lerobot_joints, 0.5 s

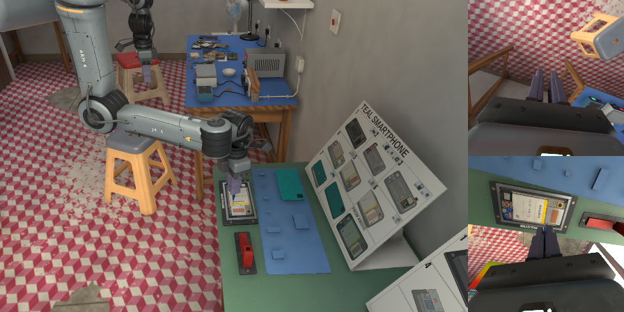R joints -2 -6 69 97 -65 -90 -154, 216 -506 85, 0 0 -100, -50 -87 0, 7. L joints 74 18 -102 85 -72 -13 118, 455 70 191, -1 0 -100, 62 79 -1, 15. Torso joints 644. Base. Camera -405 -906 721, 68 44 -58, 56 -83 3
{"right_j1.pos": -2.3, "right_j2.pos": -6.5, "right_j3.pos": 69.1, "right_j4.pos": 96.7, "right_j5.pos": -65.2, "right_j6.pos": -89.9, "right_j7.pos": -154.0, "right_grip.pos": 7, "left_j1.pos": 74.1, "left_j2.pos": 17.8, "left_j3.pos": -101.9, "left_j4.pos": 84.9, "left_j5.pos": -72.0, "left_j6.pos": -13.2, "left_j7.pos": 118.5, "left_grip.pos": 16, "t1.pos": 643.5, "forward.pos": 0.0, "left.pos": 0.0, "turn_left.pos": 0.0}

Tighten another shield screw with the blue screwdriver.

{"right_j1.pos": -5.0, "right_j2.pos": -6.6, "right_j3.pos": 66.3, "right_j4.pos": 96.9, "right_j5.pos": -61.5, "right_j6.pos": -87.6, "right_j7.pos": -148.9, "right_grip.pos": 0, "left_j1.pos": 74.1, "left_j2.pos": 18.0, "left_j3.pos": -101.9, "left_j4.pos": 85.1, "left_j5.pos": -72.0, "left_j6.pos": -13.3, "left_j7.pos": 118.5, "left_grip.pos": 16, "t1.pos": 643.1, "forward.pos": 0.0, "left.pos": 0.0, "turn_left.pos": 0.0}
